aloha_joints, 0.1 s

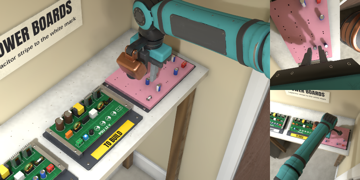R joints 7 11 99 0 71 -105, 745 -85 39, 0 0 -100, -99 -14 0, 22. Camera 173 539 873, 48 -48 -73, -68 -73 3
[0.124, 0.185, 1.722, 0.003, 1.233, -1.832, 0.20]

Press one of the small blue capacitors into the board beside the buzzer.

[0.122, 0.184, 1.724, 0.002, 1.232, -1.830, 0.20]
